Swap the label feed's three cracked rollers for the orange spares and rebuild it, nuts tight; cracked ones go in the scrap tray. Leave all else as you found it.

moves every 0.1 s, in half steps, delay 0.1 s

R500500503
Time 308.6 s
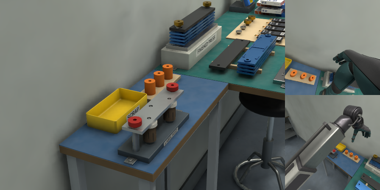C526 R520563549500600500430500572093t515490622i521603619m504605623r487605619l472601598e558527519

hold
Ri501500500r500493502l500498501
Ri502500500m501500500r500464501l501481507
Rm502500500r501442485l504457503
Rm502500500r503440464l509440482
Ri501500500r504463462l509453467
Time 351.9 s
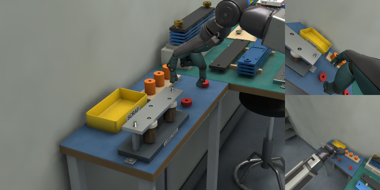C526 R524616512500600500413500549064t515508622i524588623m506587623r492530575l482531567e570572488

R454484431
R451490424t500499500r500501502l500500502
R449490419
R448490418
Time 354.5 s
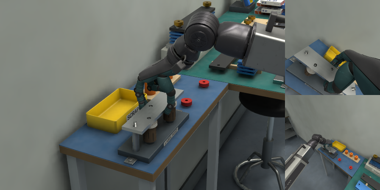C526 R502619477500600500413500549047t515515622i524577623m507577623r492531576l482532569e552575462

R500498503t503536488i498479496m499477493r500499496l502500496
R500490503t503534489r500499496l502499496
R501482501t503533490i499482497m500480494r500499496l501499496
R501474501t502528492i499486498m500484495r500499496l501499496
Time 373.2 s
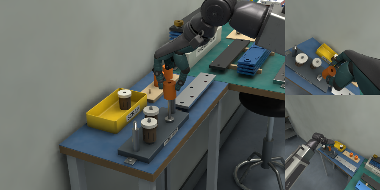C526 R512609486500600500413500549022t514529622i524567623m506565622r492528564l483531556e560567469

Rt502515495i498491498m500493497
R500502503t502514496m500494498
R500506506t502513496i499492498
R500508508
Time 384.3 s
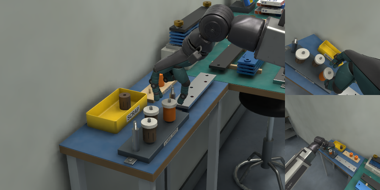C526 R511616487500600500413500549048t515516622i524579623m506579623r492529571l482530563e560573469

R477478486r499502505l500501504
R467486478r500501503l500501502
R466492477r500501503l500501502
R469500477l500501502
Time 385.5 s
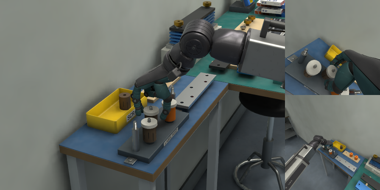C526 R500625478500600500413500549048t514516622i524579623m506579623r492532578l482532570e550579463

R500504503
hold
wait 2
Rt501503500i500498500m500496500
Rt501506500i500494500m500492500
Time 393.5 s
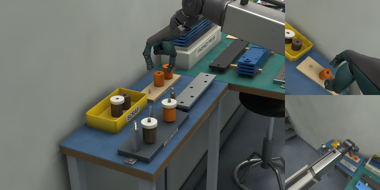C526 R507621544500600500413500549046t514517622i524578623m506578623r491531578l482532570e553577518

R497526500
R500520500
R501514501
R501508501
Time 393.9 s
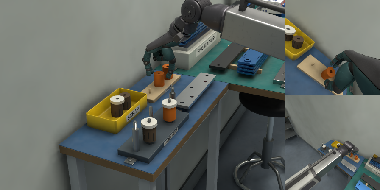C526 R507627543500600500413500549046t514517622i524578623m506578623r491531578l482532570e553581518

hold
hold
hold
Rt501503500i500496500m500496500
Rt501507500i500493500m500492500
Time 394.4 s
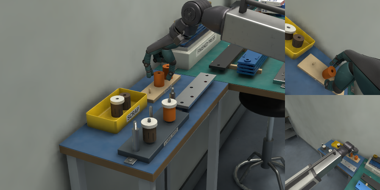C526 R507627543500600500413500549045t515517622i524577623m506577623r491531578l482532570e553581518

Rt500510500i500490500m500490500
Rt500510500i499494500m500494500
Rt500503500i499494500m500494500
Rt500499500i500498500m500499500
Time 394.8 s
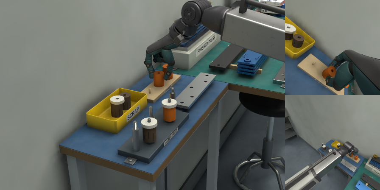C526 R507627543500600500413500549027t515526622i524568623m506567623r491531578l482532570e553581518

Rt501513495i499492498m500493497r500499498l501500499
Rt503527489i498487496m499488494r500499496l501499496
Rt504534485i498483495m499484493l502499496
Rt504533485i498482495m499484493r500499496l502499496
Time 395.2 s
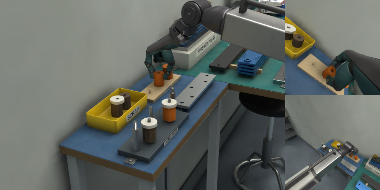C526 R507627543500600500413500549022t515529621i524567623m506565622r492531575l482531567e553581518

R500492503t503525490i498485496m500487495r500499496l502500496
R500476503t502522492i498486497m500488496r500499496l501499496
R500466497t502521492m500489496r500499496l501499496
R499466490t502520493i498487497m500490496r500499496l500500496
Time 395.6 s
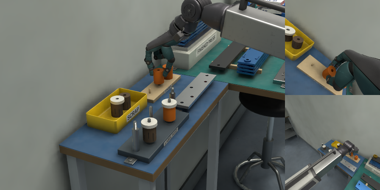C526 R507623543500600500413500549023t515528621i524567623m506566622r492529571l484530562e553578518

R497468470t501518494i498489497m500491497r500499496
R495466443t501515495i498490498m499492497r500499496
R492466422t501515495i499491498m499493497r500500496l500501498
R490470410t501516495r500500496
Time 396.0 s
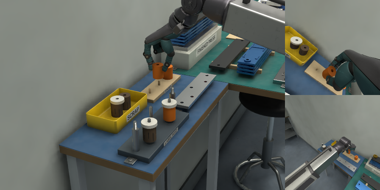C526 R506616531500600500413500549023t515528621i524567623m506566622r492528567l483531558e552572507

R490472407t502519493i499488497m500491496
R491476406t502523491i498486497m500489496r500500497
R490478405t503526489i498485496m500488495
R490478405t503528489i497483496m500486495
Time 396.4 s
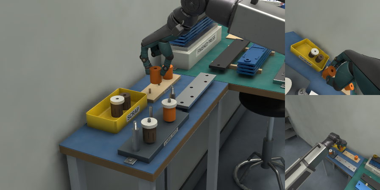C526 R504610510500600501413499549022t515528621i524566623m506565622r492528564l483531557e551567489

R490478405t503527489
R490480405t503526490i497484496
R490486410t502523491i498486496m499489496
R491492417t502519493i499488497m499491497
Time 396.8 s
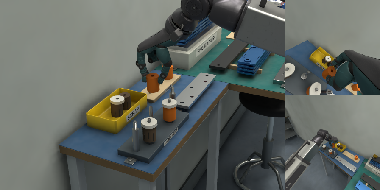C526 R501606488500600501413500549023t515528622i524566623m507565622r492528564l483531556e550564470

R494500436t501516495i499490498m499493498
R497510460t501514496i499491498m500494498
R498514483t501513496i498491498
R499512496t501510497i499493498m500495498
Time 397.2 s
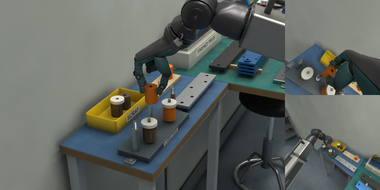C526 R500607478500600500413500549023t515527622i524566623m506565623r492528564l483531556e550565462

Rt501509498i499494499m500496499
R500504503t501512497i499493499
Rt501516495i498491498m500494498
Rt501515495
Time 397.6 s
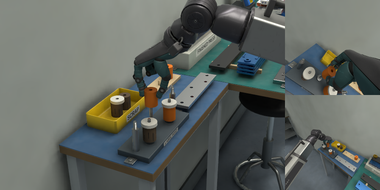C526 R500609477500600500413500549024t515527622i524566623m506566623r492528564l483531556e550566462

Rt501513496i499492498
Rm500494498
hold
Rt502514496i498491498
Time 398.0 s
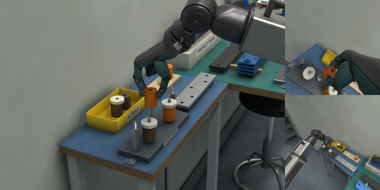C526 R500609477500600500413500549023t514527622i524566623m507566623r492528564l483531556e550566462

Rm499493498
R501502504
R500504506
R500508508
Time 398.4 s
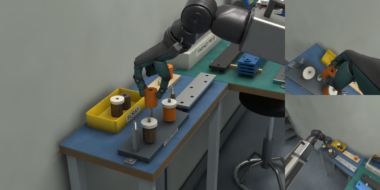C526 R500609478500600500413500549023t515527622i524566623m506565623r492528564l483531556e550567462

R498510510
R498510507
R500508503
R501506499
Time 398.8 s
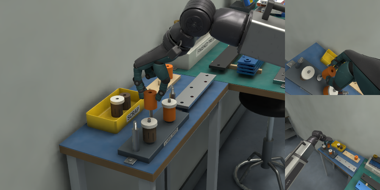C526 R500611479500600500413500549023t515527622i524566623m506565623r492528564l483531556e549569463

hold
R500500503
hold
Rt500513496m501495498
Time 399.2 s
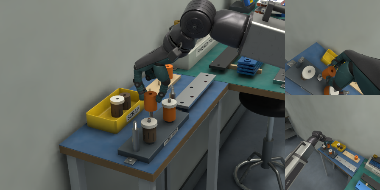C526 R500612479500600500413500549023t515527622i524566623m506565623r492528564l483531556e549569463

R501512501
R501534501
R501548501
R501550501
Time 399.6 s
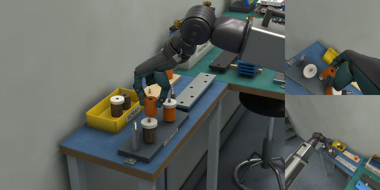C526 R500620479500600500413500549024t514527622i524566623m507566623r492528564l483531556e550574463

R501536501t502516495i499490498m499492497
R501516501t502515495i499491498m499493497
Rt502514496
Rm500494498
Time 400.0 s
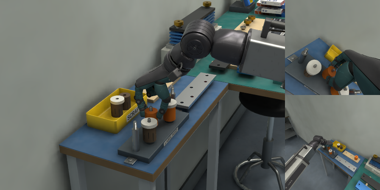C526 R500623478500600500413500549023t515527622i524566623m506565623r492528564l483531556e550578462

Rt501515496m500493498
R500502503t501508498i499495499m500497499r500500499
R500506503t500500499i500499500m500500499r499500500
R501506501t500499500i500501500m500501500r499500500
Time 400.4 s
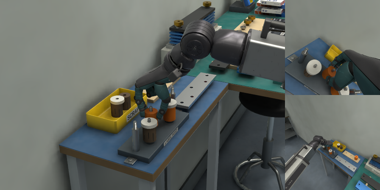C526 R500624479500600500413500549025t515526622i524567623m506566623r492528564l483531556e550579463

R501504501r500500499
Rt500499500i500501500m500501500r501500500
Ri500501500m500501500
R500490503t500496500i500505500m500505500l500500501
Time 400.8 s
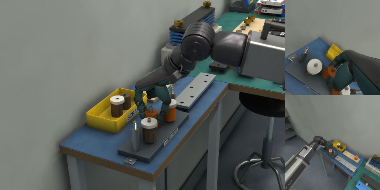C526 R500625478500600500413500549028t514525622i524569623m506568623r493528565l483531557e550580462

R500474503t500493500i500508500m500509500r499501506l499501504
R500466503t501490500i500510500m500511500l499500506
R500468503t501493500r499502509l500500510
R494470508r500502507l500501507
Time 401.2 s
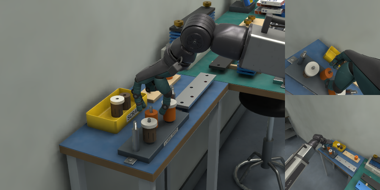C526 R500617479500600500413500549048t515516622i524579623m506579623r492530574l482531565e550574463

R486472518r500502506l500501504
R472478535l500501502
R456492553l500500504
R445504565
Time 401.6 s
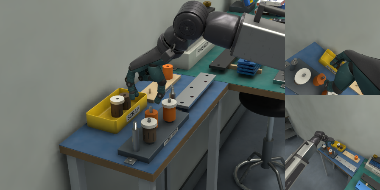C526 R494614486500600500413500549050t515515622i524580623m506580623r492531578l482532568e543570469

R439508570
R441512569
R445518562
R460520549
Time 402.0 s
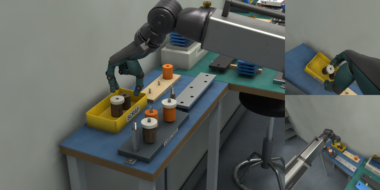C526 R481617500500600500413500549050t515515622i524580623m506580623r492532578l482532570e530572482

R477522528
R492520512
R498512504
R500506503
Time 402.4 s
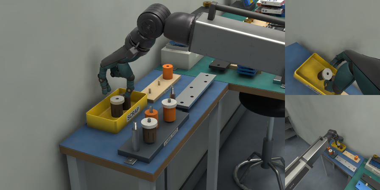C526 R477621504500600500413500549050t515515622i524580623m506580623r492532578l482532570e527575485

hold
R501502501
hold
hold
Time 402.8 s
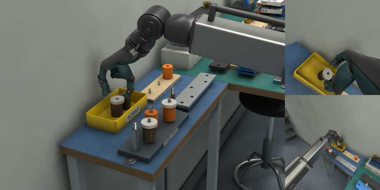C526 R477621504500600500413500549050t515515622i524580623m506580623r492532578l482532570e527576485

hold
R501510501
R503520503
R503520503
R501514501
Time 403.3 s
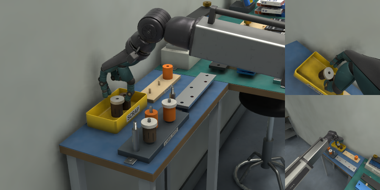C526 R478624504500600500413500549050t515515622i524580623m506580623r492532578l482532570e527579485

R501508501
R500504503
R500502503
hold
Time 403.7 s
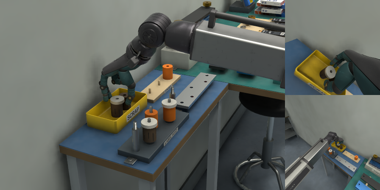C526 R478626504500600500413500549050t515515622i524580623m506580623r492532578l482532570e527580485

hold
Rt500501500m500498500
Rt500505500i500497500m500495500
Rt500508500i500493500m500491500
Rt500510500i500490500m500495500
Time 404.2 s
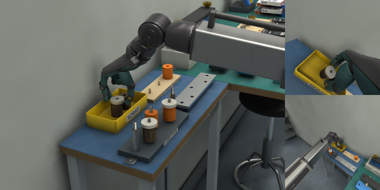C526 R478626504500600500413500549041t515519622i524577623m506575623r492532578l482532570e527580485

Ri499494500m500495500
Rt500500499i499496500
Rt501510497i499492499m500492498r500499497l501500498
Rt502520493i499487497m500488496r500499496l501499496
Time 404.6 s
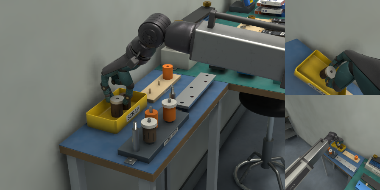C526 R478626504500600500413500549031t515524621i524570623m506570623r492531578l482532570e527580485

R501498501t502522493i499488497r500499496l502499496
R501480501t502522493i499488497m500488496r500499496l502499496
R501460499r500499496l502500496
R509450489t502520494i498489498m499489497r500499496l501499496
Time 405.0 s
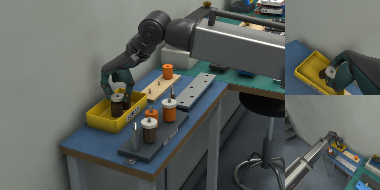C526 R478620503500600500413500549029t515524621i525568623m507568623r492530573l484531563e527576485

R521452479t501518495i498490498m499490497r500499496l501499496
R536464462t501516495i498491498m500491497r500499496l500500497
R550478445t501514497i499493499m500493498r500499496l500500498
R558484432t501512497i499494499m500494498r500499496l500500498
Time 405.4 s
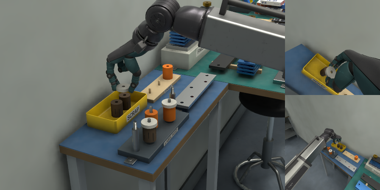C526 R485613495499600500413499549029t515524621i524568623m506568623r492529569l484530560e535570477

R562490431r500499496l500501498
R559494434r500500496
R551498443t501511497i499494499m500495498l500501499
R533508465t501510497i499495499
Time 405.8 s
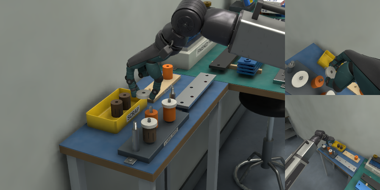C526 R499612479499600501413499549030t515524622i524568623m506569623r492528565l483531557e548569464

R517516483t501509498r500501498
R506514495t501511497
R501508501t501515496i499493499m500493498
R500504503t501517495i499492498m500492497
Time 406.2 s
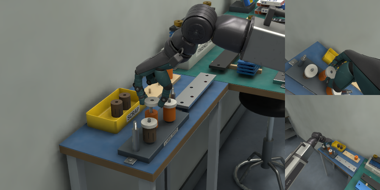C526 R501615478500600500413500549030t515524621i524568623m506569623r492529564l483531556e550572462

Rt501518495i499491498
Rt501516496m500492498
R500500503t502518495
Rm499491497
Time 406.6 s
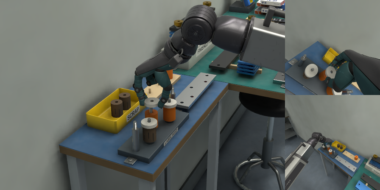C526 R500615478500600500413500549029t515524621i524568623m506569623r492529564l483531556e550572462

Rt502516496
Rt501515496i499492499m500492497
Rt501514496i499493499
Rm500493498
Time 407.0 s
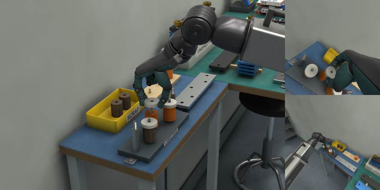C526 R500615478500600500413500549029t515524621i524568623m506568623r492529564l483531556e550572462

R497504503t501512497i499494499m500494498
R496508504t501511498i499495499
R497510505t501509498m500495499
R498510507i499496499
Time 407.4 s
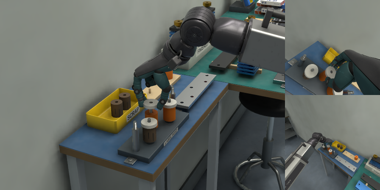C526 R500617478500600500413500549030t515524622i524568623m506569623r492529564l483531556e549573462

R501508504t500508498m500496499
R501506501
Rt500510498
R501502501t501511497i499495499m500494498
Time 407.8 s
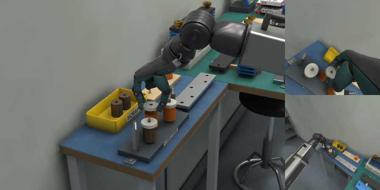C526 R500618478500600500413500549030t515524622i524568623m506569623r492529564l483531556e549574462

Rt501512497i499494499
hold
R500502503t501509498i499495499m500495498
R500512503t500503500i500498500m500498500
R501520501t500499500i500501500m500501500r500500501
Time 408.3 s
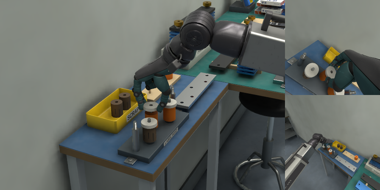C526 R500619478500600500413500549030t515524622i524569623m506569623r492529564l483531556e549575462

Rr500500501
R500504500t500499500i500501500m500501500r500500499
Ri500501500m500501500r500500499
R500496503t500497500i500503500m500503500
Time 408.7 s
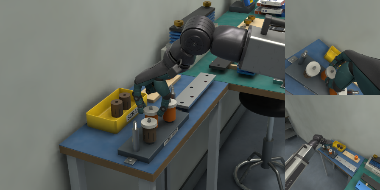C526 R500621478500600500413500549033t515522622i524570623m506571623r493529565l483531557e550577462

R500484503t500494500i500507500m500508500r500500503l500499504
R500470503t500494500i500507500r499501506l500500504
R499466496l499501507
R498470486l500500505
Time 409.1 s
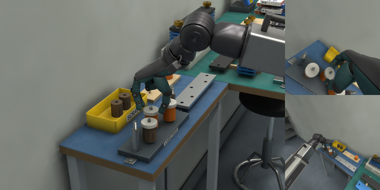C526 R500617478500600500413500549046t515517622i524577623m506578623r492529569l483531560e549572462

R499478472r500501503l500501508
R498486462r500501503
R497494460r500501503l500501506
R496502463i499501500r499501503l500501502
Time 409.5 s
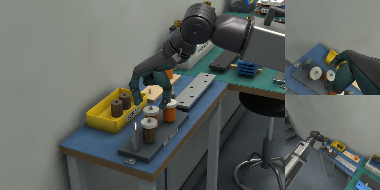C526 R499612470500600500413500549048t515516622i524578623m506579623r492531575l482532568e549570455

R497516470l500501502
R498528477r500500502
R499532487
R500532497l501500501
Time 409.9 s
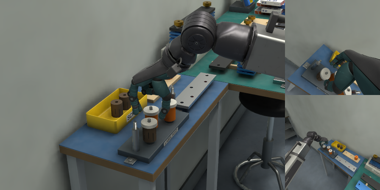C526 R499617464500600500413500549049t515515622i523579623m506579623r491532577l481532570e549574450

R500534503
R500532503
R500522503
R501510501
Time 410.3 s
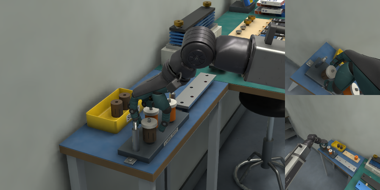C526 R499624464500600500413500549049t515516622i523579623m506579623r492532578l482532570e549579450

R500504503
R500502503
hold
hold
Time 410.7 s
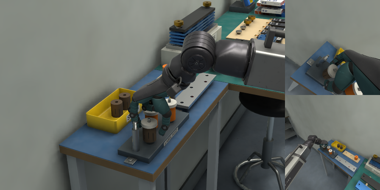C526 R499625464500600500413500549048t515516622i523579623m506579623r492532578l482532570e549580450

Rt500503500i500497500m500495499
Rt500507500i500494500m500492499
Rt500510500i500491500m500489500
Rt500509500i500495500m500495500
Rt500502500i500494500m500496500
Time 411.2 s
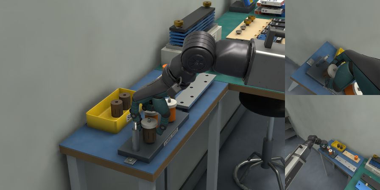C526 R499625464500600500413500549031t515524622i523571623m506569623r492532578l482532570e549580450

Rt500503500
Rt500502500i500498500
Rt501510498i500495499m500495499r500499497l501500498
Rt502517495i499491498m500491497r500499496l501499496
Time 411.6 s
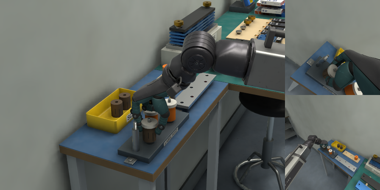C526 R499625464500600500413500549026t515526622i523568623m506567623r492531578l482532570e549580450

Rt502518494i499490498m499490497r500499496l502499496
R500488503t501509497i499495499m500495498r500499496l502500496
R500466503t500507498i500497499m500497499r500499496l502500496
R500446503t500505498i500498499m500498499r500499496l501499496
